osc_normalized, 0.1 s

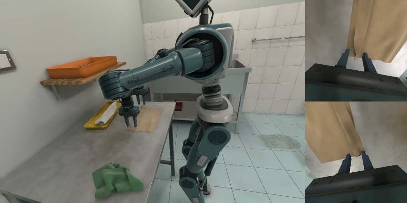R 442 -130 877, 0 1 -100, 100 -2 0, 32. L 425 115 850, 0 0 -100, -100 1 0, 40. Base. Camera 66 767 1330, 28 -86 -42, -96 -26 -10

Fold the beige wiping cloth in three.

[0.000, 0.000, 0.000, 0.000, 0.000, 0.000, 0.42, 0.000, 0.001, -0.018, 0.000, 0.000, 0.000, 0.27, 0.000, 0.000, 0.000]
